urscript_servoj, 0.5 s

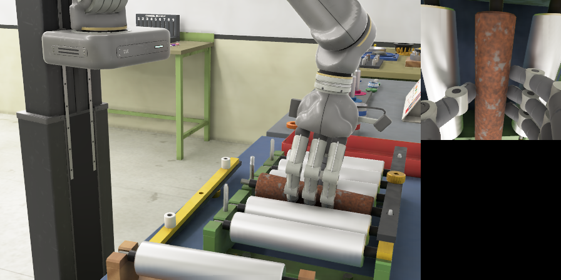R joints 13 58 4 74 -29 61 60, 699 -149 909, -7 -9 -99, 19 -98 8, 40, tips 0 -32 175, 30 32 178, 0 32 178, -30 32 178. Torso joints 858. Base. Camera 995 -951 1248, -52 81 -29, 84 54 1
servoj([0.2327, 1.0134, 0.0769, 1.2858, -0.4986, 1.0591, 1.0430])
rq_move(188)
set_thumb([0.000, -0.032, 0.175])
set_index([0.030, 0.032, 0.178])
set_middle([0.000, 0.032, 0.178])
set_ring([-0.030, 0.032, 0.178])
set_torso([0.858])
set_base([0.000, 0.000, 0.0000])

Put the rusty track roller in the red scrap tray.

servoj([0.2275, 1.0059, 0.0708, 1.2879, -0.5065, 1.0815, 1.0359])
rq_move(213)
set_thumb([0.000, -0.003, 0.164])
set_index([0.030, 0.015, 0.173])
set_middle([0.000, 0.015, 0.173])
set_ring([-0.030, 0.015, 0.173])
set_base([0.000, 0.000, 0.0002])
